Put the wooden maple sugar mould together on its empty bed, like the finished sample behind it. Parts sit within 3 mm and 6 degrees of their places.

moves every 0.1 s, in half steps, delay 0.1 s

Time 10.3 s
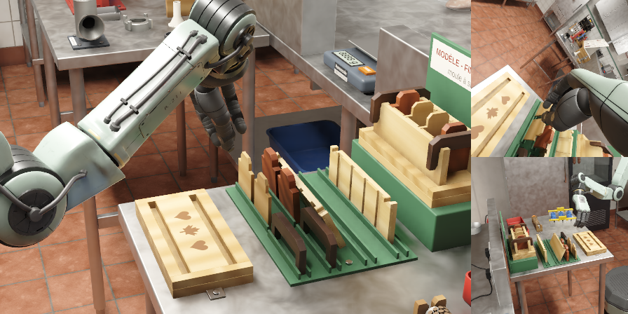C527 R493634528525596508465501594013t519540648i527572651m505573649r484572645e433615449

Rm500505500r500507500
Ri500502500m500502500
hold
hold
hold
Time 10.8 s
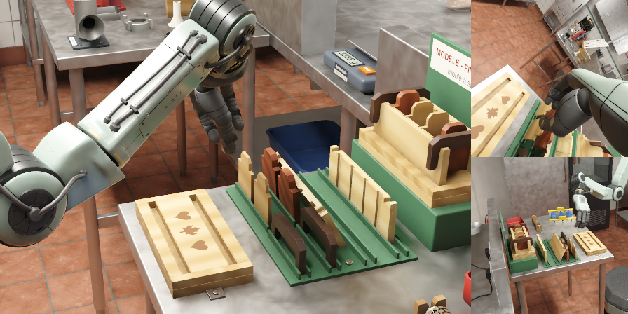C527 R493634528525596508465501594030t520531649i527581650m505581650r484581646e433615449

hold
hold
hold
R497500500
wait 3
R506502499502508501500t500504500i500497500m500497500r500497500
R514506498505518504500i500499500m500499500
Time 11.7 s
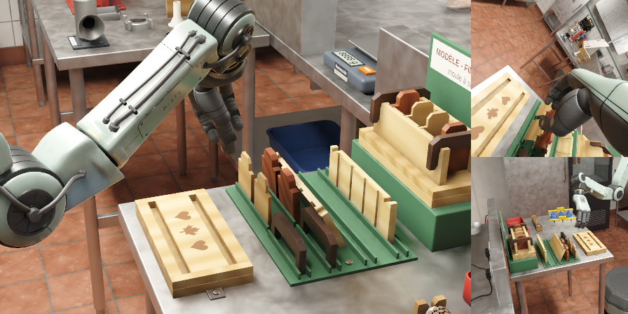C527 R493634528525596508465501594030t520531649i527581650m505581650r484581646e433616449

R525512497511534506500t500509498i500496499m500498499
R537520496515548510500t500501500i500498500m500498500
R541522497518558509500t500503499i500497500m500499500
R544522496521564506500t500497501i500501501m500500501
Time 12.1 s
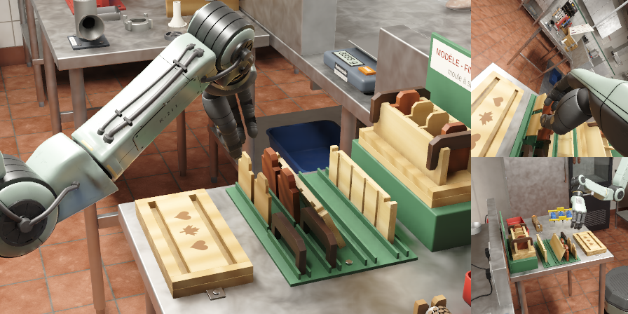C527 R498637528522597509489493599021t520538648i527577649m505578649r484578645e431618446

R542524495523566503500t500501500i500499500
R541526494524566499500t500498501i500501500m500499500
R537524496522560495500m500499500
R535522497521558493500
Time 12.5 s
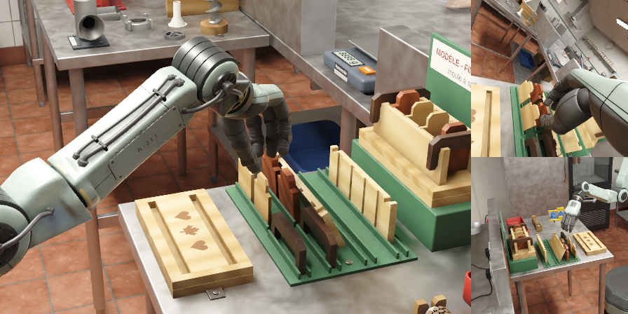C527 R508642527524596514538478590021t520537648i527577650m505578650r484578645e423622441

R532520498518554494500
R528518500515548491500
R526516500513544490500
R523516500513542490500i500499500
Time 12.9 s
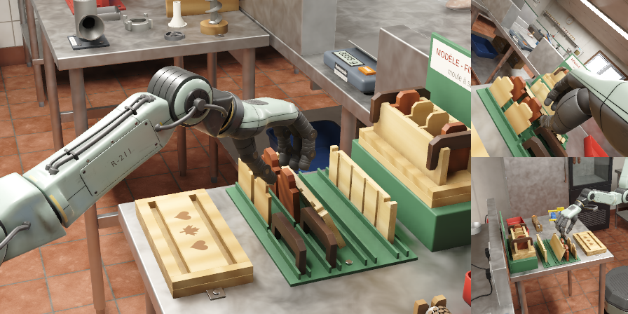C527 R516647527533593515569465563023t520535649i527578650m505577650r484578645e417624439

R523516500510540490500
R520512501507534491500
R514508501506524492500
R507504501504514495500
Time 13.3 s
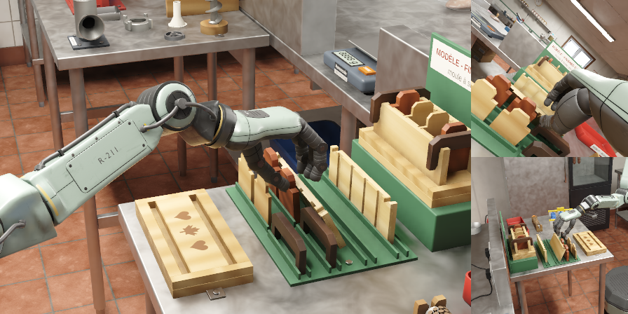C527 R521650526543589512581456538022t520535649i527577650m505577650r484578645e415624442

hold
hold
hold
R504510501
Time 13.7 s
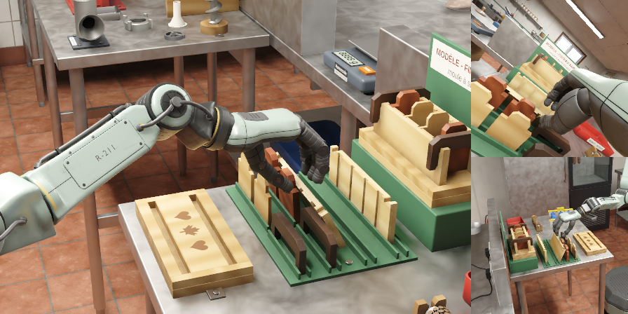C527 R522650526546588510583454532022t520535649i527577650m505577650r484578645e415623443

R509520502
R512524501
R513524503
R512522501
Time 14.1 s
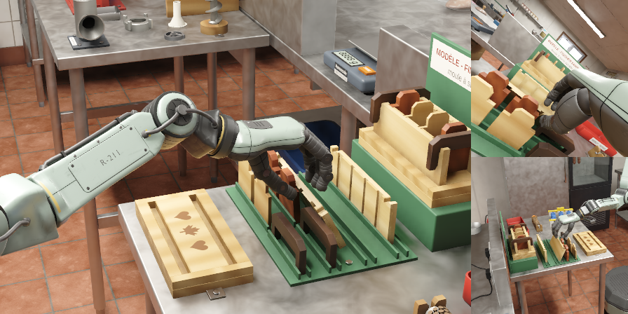C527 R524655527546588510583454532022t520535649i527577650m505577650r484578645e416623443

R509520502
R509518502
R509514502
R504508501
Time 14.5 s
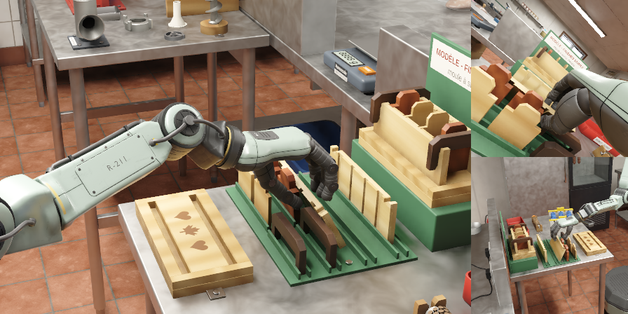C527 R527659527546588510583454532022t520535649i527577650m505577650r484578645e418622444

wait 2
Rt500502500i500498500m500498500r500498500
Rt500505500i500495500m500495500r500495500
Rt500505500m500495500r500495500
Rt500505500i500495500m500495500r500495500
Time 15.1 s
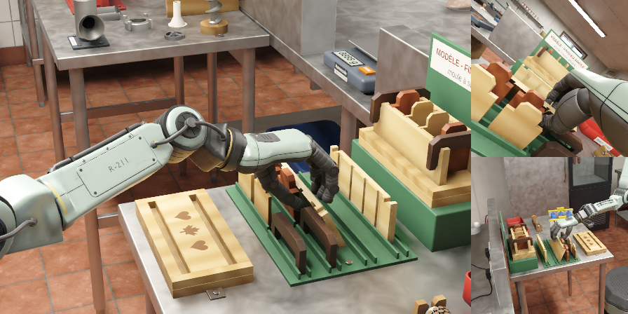C527 R527660527546588510583454532019t520537649i527575650m505575650r484576646e418622445

Rt500505500i500495500m500495500r500495500
Rt500505500i500497500m500495500r500495500
Rt499500500i500500499m500497500r500495500
Rt501511496i500493497m500497498r500495500
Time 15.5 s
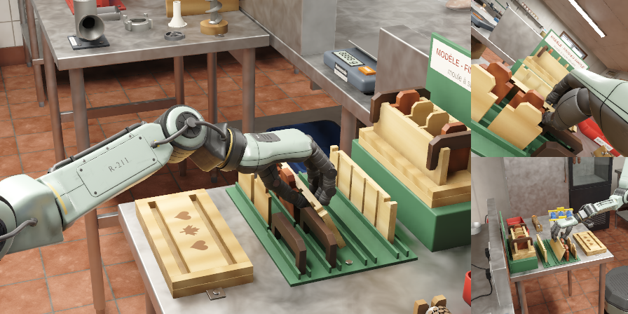C527 R527659527546588510583453532009t520542649i527571651m505570651r484570646e418622445

Rt502522491i500487495m501494496r501497499
Rt503531487i499482494m501492496r501495498
Ri499483494r501495498
Rt503528488
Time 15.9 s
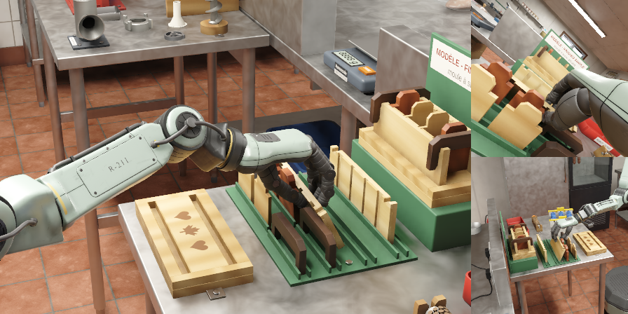C527 R527660527546588510583454532006t520544648i528570650m505569649r484567646e418622445

hold
hold
hold
R503492500
R503480500
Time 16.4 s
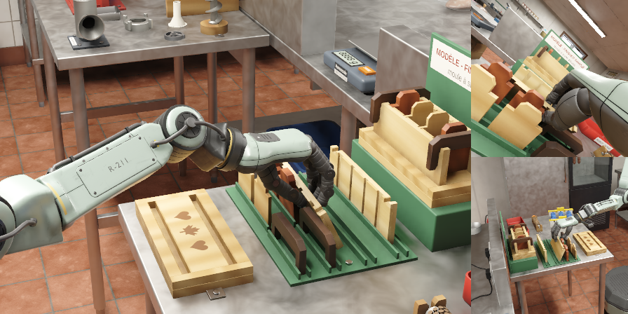C527 R527659527546588510583454532006t520544648i527569650m505569650r484567646e418622445

R510466503497500510500
R516458505494500523500
R522452507491500531500
R524454509489498537500
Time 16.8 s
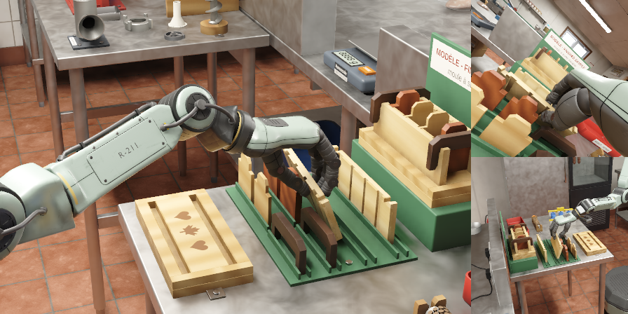C527 R528653528538592508586462533006t521544648i527570650m505568650r484566645e422620447

R524454509487498538500
R522454507489498537500
R516446505490498528500
R509440502494498521500
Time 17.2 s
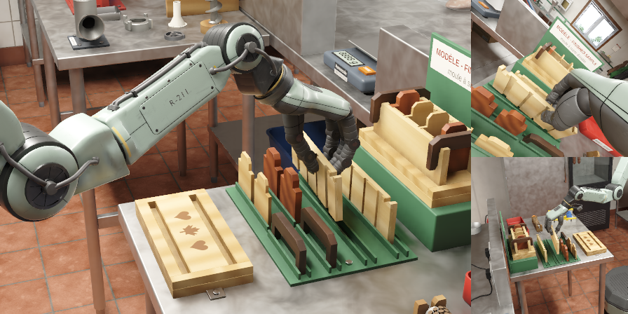C527 R532644529511599500593490537006t521544648i527570650m505568650r484566645e437610458

R501450498497500510500
R497464498
R497482500
R500494500
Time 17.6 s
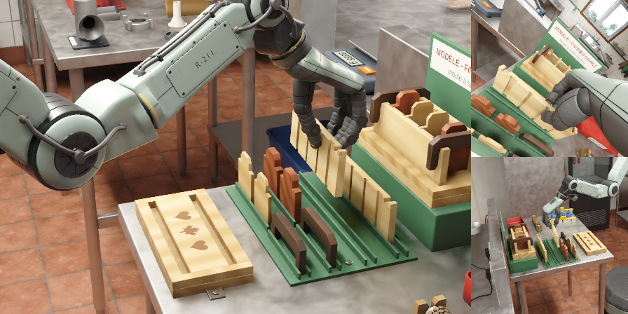C527 R533634529501600497593500537006t521544648i527570650m505568650r484566645e444604462

hold
hold
hold
R492496501500490500500
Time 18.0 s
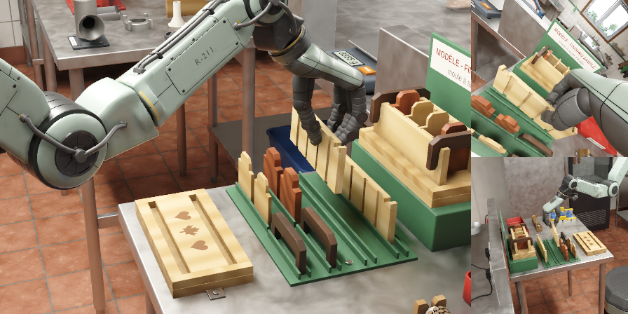C527 R533633529501600496593500537006t521544648i527570650m505568650r484566645e444604462

R480496502500476500500t501527489i499482493
R465494506501460498500
R453492508503444500500
R445492508503436500500
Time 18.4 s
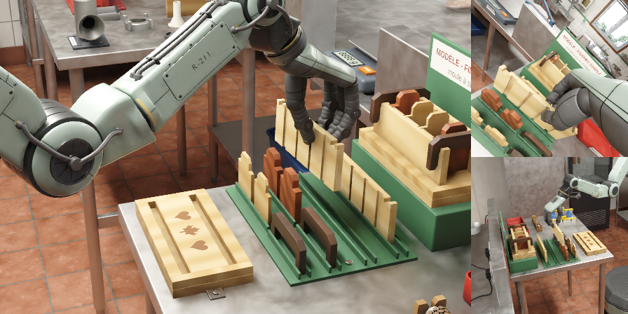C527 R529632530503600497585499553006t521544648i527570650m505568650r484565645e442606460

R443490508503434500500
R443492508503434502500
R444492509503434502500
R444492509503432502500
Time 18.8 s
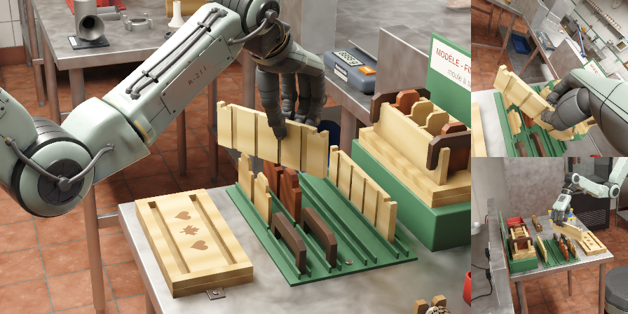C527 R515631532504600501543498590006t521544648i527570650m505568650r484565645e441609455

R444492509503432502500
R444492509502434504500
R444490509502434504500
R444490509502432504500
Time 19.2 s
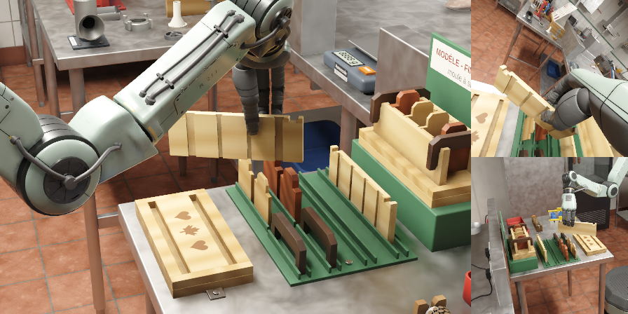C527 R504629534503600504500496600006t521544648i527570650m505568650r484565645e444608455

R444494509502432504500
R444498509502434504500
R447508509501436506500
R453536508499444504500
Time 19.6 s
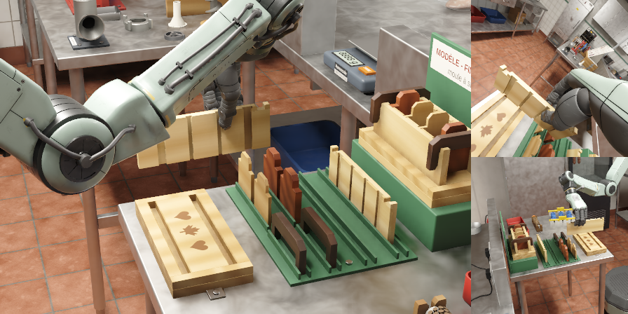C527 R491628536500600506450494587006t521544648i527570650m505568650r484565645e447603460

R461564507500454503500
R473576505500470503500
R489570501499486502500
R496552499t500527489
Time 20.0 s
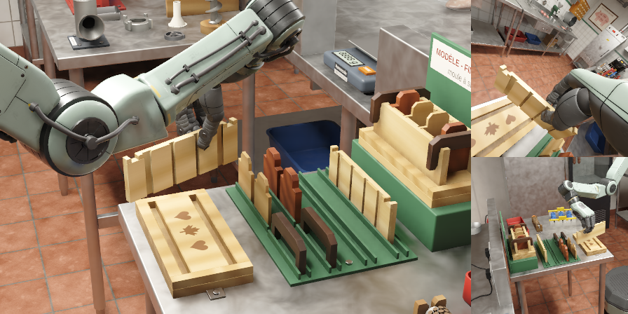C527 R483640538496600505424493565006t521544648i527570650m505568650r484565645e447600464

R498532499
R500514500
hold
hold
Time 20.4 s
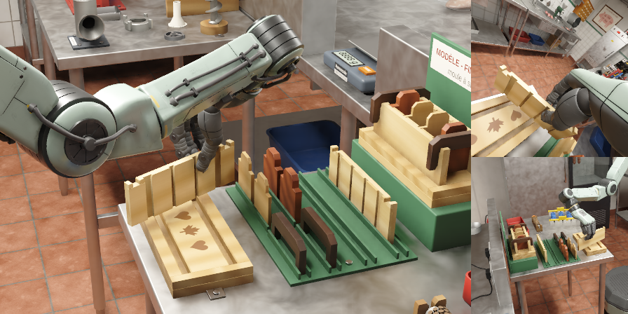C527 R482649538495600505423493563006t521544648i527570650m505568650r484565645e447601464

R501506498
R501514498497498500500
R500516500
R500512500
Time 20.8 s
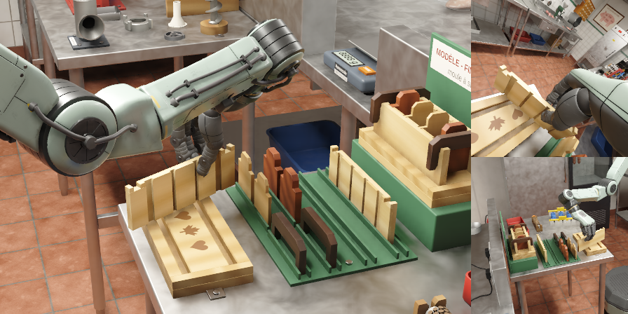C527 R482651538495600504422494563006t521544648i527570650m505568650r484565645e447600464

R500506500
hold
hold
Rt499521493i500486495m500495498
Rt500507498i500495498m500498499r500499500
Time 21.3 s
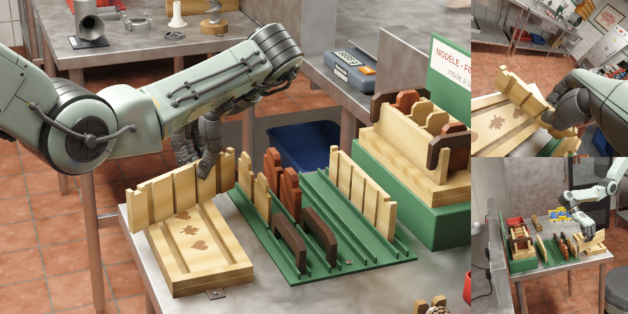C527 R482652538495600504422494562006t521544648i527570650m505568650r484565645e447600464

Rt500500499i500501500m500501500r500501500
Rt500500499
Rt500500499i500501500m500501500r500501500
Rt500499500i500501500m500501500r500502500
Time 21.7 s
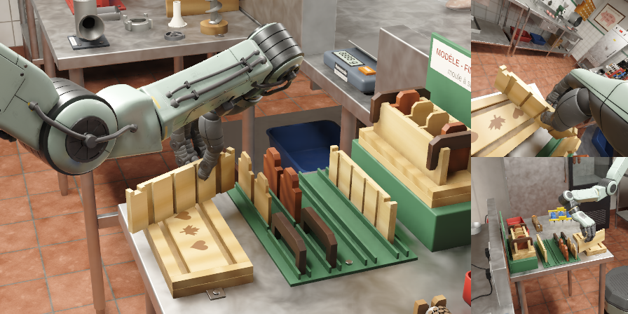C527 R482652538495600504422494563009t521542648i527572650m505569650r484566645e447600464

Rt500498500i500503500m500503500r500503500
Rt499493501i500506500m500507500r500509500
Rt499490500i500508499m500510500r500510500
Rt499492500i500506500r500510500
Rr500507500
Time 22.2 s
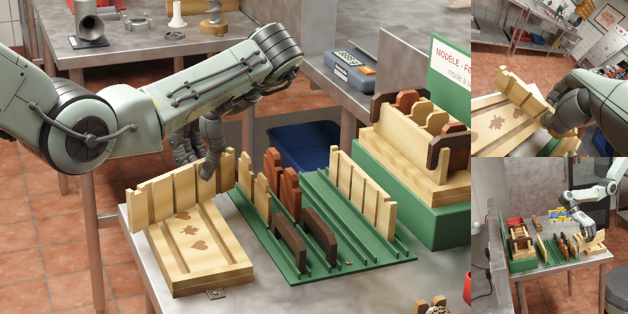C527 R482652538495600504422494563022t520536649i527578650m505576650r484574645e447600464

hold
R500498500
R500484500
R500466500500502500500
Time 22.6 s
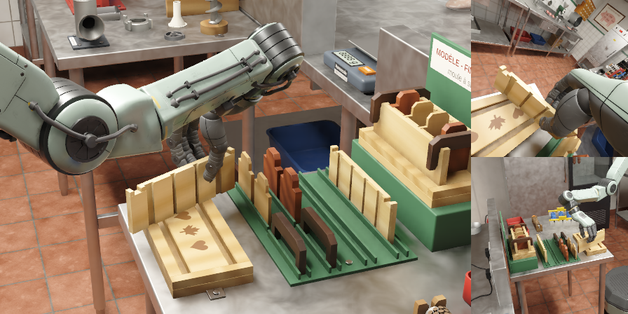C527 R482652538495600504422494563030t519532648i527581650m505580650r484581645e447600464

R498448499499510502500
R498438499499522502500
R498460499495542503500
R495490496492564507500
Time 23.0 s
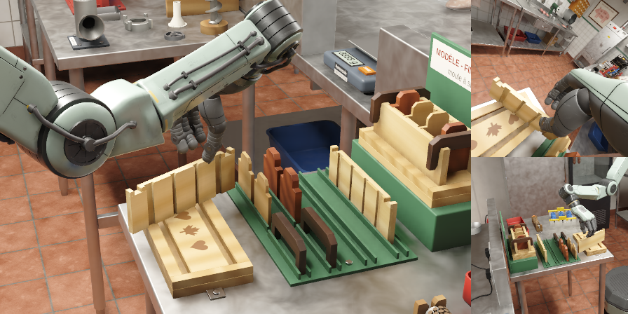C527 R482641538495600504428494569030t519532648i527581650m505580650r484581645e446601463

R497504495494574508500
R497504495495576509500
R497504495497576510500
R494504495498576509500
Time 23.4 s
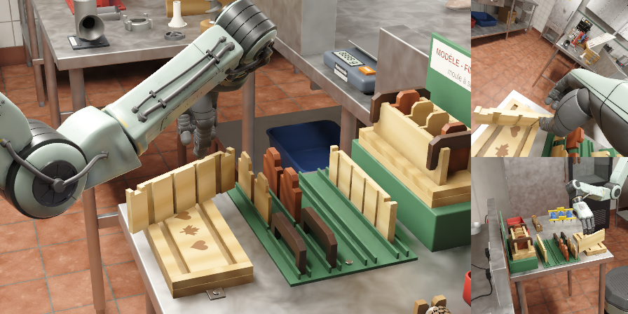C527 R481640537491600502473495596030t519532648i527581650m505580650r484581645e437611455

R494504495500576510500
R495504493500576510500
R495504493501572508500
R495504493504570508500
